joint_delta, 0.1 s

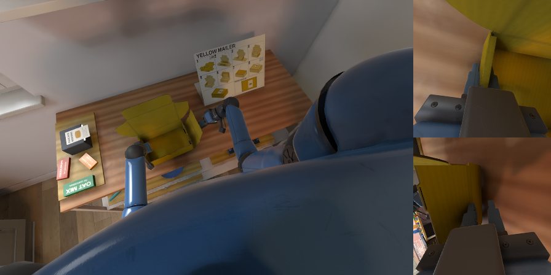R joints 17 8 76 46 -88 -25, 497 -173 71, 17 70 -70, 16 -72 -68, 23. L joints -13 0 85 -6 -57 15, 522 138 24, 46 -1 -89, 0 -100 1, 14. Torso joints 769. Base. Camera 84 -25 892, 37 -18 -91, -43 -90 0

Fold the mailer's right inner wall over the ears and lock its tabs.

R435441659370534612540 L496499497490507512497 B500500500
